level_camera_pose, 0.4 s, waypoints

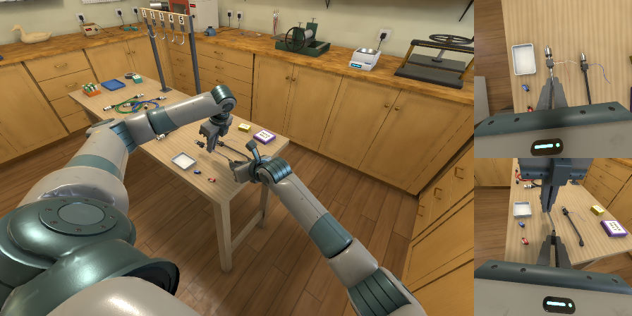R -10 554 571, -43 56 70, 86 1 52, 11. L -109 555 670, -25 95 20, 61 -1 79, 6. Camera 1422, 0 67 74, 100 0 0
R498639393457556570586501552011 L473639417475595520561499579006

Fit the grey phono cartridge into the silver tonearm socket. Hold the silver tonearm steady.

R496639394457556571586501552000 L473639417476595519563500578000
